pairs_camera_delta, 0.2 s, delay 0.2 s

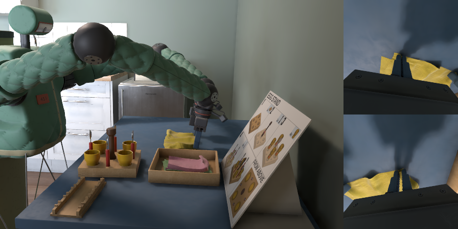R 98 121 1315, -18 96 24, -12 22 -97, 9. L 110 83 1485, -17 96 21, 6 23 -97, 2. Base. Camera 419, 2 -98 -22

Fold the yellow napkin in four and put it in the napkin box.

R: position x=-10 y=-27 z=-5 rotation rx=+0.4 ry=-2.6 rz=-1.0 grip=-4 | L: position x=-10 y=-27 z=-5 rotation rx=+0.7 ry=+2.4 rz=+0.1 grip=+3 | base forward=+0 left=+0 turn_left=+0.0
